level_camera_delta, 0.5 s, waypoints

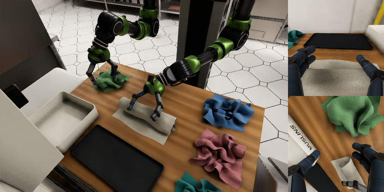R -217 488 589, -5 99 -9, 81 9 57, 74, tips 0 -46 146, 12 45 146, -12 45 147. L -47 526 417, -47 31 -82, -84 10 53, 94, tips 0 56 145, 12 -55 147, -12 -55 147. Base. Camera 600, -5 72 69, 100 7 0

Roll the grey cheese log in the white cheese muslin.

R500500500500500500501t500500500i500500500m500500500 L508500513500500500501t500499500i500500500m500500500 B501499500
